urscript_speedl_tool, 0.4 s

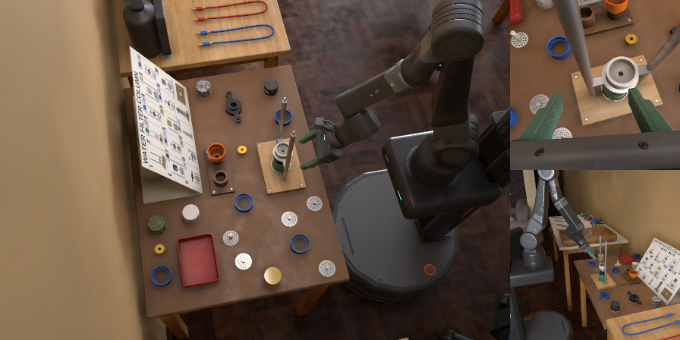R 187 1313 681, -61 79 0, -1 -1 100, 77. Base. Camera 1499, 3 90 43, 100 -3 0

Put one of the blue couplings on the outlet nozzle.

speedl(in_tool([0.013, -0.153, 0.037, -0.47, -0.23, 0.42]), a=5)
rq_move(65)
set_base([0.000, 0.000, 0.000])
